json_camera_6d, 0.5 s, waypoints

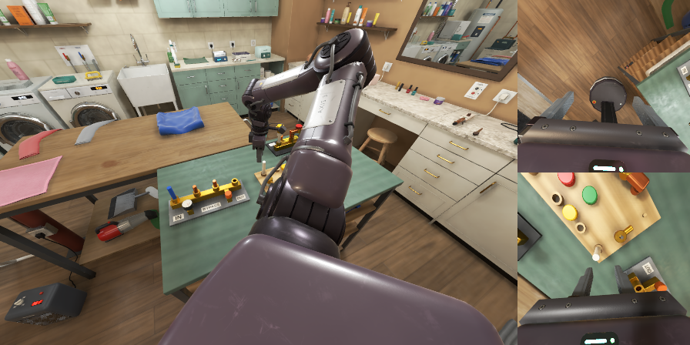R 5 -72 767, 0 73 69, -14 68 -72, 40. L -426 229 165, 0 72 69, 34 -65 68, 110. Base. Head -70 44. Camera 614, 0 -72 -69
{"right": {"position": [0.005, -0.072, 0.767], "rotation": [0.990, 0.097, -0.099, -0.138, 0.682, -0.719], "gripper": 0.040}, "left": {"position": [-0.426, 0.229, 0.165], "rotation": [-0.942, -0.233, 0.243, 0.336, -0.650, 0.681], "gripper": 0.110}, "base": [0.000, 0.000, 0.000], "head": [-1.228, 0.761]}

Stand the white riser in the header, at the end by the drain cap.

{"right": {"position": [0.025, -0.068, 0.785], "rotation": [0.990, 0.095, -0.101, -0.138, 0.684, -0.716], "gripper": 0.040}, "left": {"position": [-0.427, 0.229, 0.165], "rotation": [-0.942, -0.233, 0.243, 0.336, -0.651, 0.681], "gripper": 0.110}, "base": [0.000, 0.000, 0.000], "head": [-1.228, 0.761]}
